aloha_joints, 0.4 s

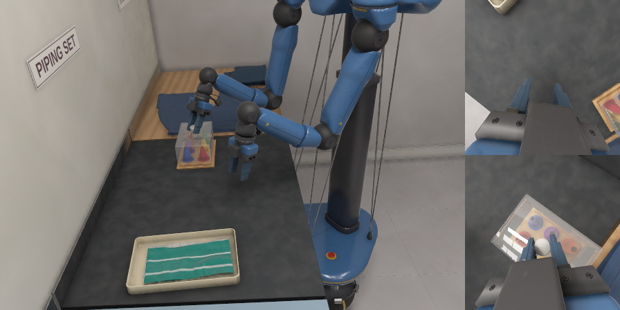R joints 10 6 120 13 -99 -21, 532 -250 926, 47 13 -87, 27 -96 0, 30. L joints -12 17 109 0 -113 25, 538 120 917, 20 -4 -98, 22 -97 8, 46. Torso joints 656. Base. Camera 1080 1098 1692, -40 -75 -53, -86 51 -6
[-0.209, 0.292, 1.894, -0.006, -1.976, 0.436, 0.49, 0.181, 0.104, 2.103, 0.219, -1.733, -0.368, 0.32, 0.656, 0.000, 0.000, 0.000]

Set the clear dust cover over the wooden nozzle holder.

[-0.209, 0.291, 1.896, -0.006, -1.976, 0.436, 0.49, 0.181, 0.096, 2.094, 0.219, -1.719, -0.374, 0.21, 0.656, 0.000, 0.000, 0.000]
